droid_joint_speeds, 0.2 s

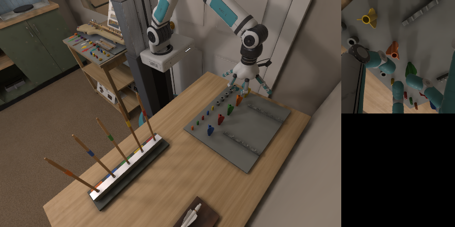R joints 5 27 92 -2 60 87, 632 -56 130, 1 -3 -100, -1 -100 3, 24, tips 0 -20 133, 113 -37 129, 12 16 132, -12 16 133, -112 -37 129. Torso joints 580. Base. Camera 837 -693 718, -49 42 -76, 74 66 -11

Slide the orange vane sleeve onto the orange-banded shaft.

[-0.01, 0.11, 0.02, 0.11, -0.07, 0.09, 0.85, 0.000, 0.000, 0.000, 0.000, 0.000, 0.000, 0.000, 0.000, 0.000, 0.000, 0.000, 0.000, 0.000, 0.000, 0.000, 0.000, 0.000, 0.000, 0.00]
